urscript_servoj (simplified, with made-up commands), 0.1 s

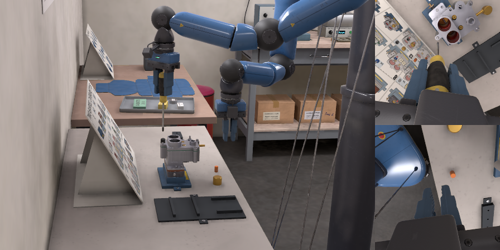R joints -25 -2 105 0 -103 -45, 388 -72 132, 0 -1 -100, 94 -33 0, 14. L joints -32 51 52 0 -103 -125, 608 -116 300, 0 0 -100, -38 92 0, 31. Torso joints 840. Base. Camera 1352 1521 746, -43 -85 -30, -89 45 2
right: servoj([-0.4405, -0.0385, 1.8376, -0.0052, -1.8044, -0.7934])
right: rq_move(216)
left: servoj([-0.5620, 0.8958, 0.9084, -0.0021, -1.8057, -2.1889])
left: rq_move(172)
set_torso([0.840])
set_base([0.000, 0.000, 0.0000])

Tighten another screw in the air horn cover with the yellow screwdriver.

right: servoj([-0.4505, -0.0488, 1.8545, -0.0085, -1.8073, -0.7841])
left: servoj([-0.5650, 0.8737, 0.9619, -0.0036, -1.8322, -2.1865])
left: rq_move(255)
set_base([-0.010, 0.003, 0.0000])
